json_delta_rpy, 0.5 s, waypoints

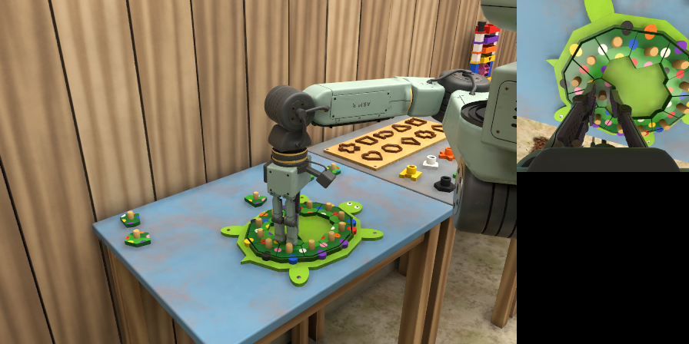R 570 55 40, 0 0 -100, 37 -93 0, 24. Base. Camera 28 551 497, 72 -56 -41, -63 -78 -3

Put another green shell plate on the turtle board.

{"arm": {"position": {"x": 25.7, "y": 25.7, "z": 25.6}, "rotation": {"roll": 0.0, "pitch": -0.1, "yaw": -2.5}}, "base": {"forward": -0.2, "left": -0.1, "turn_left": 0.0}}
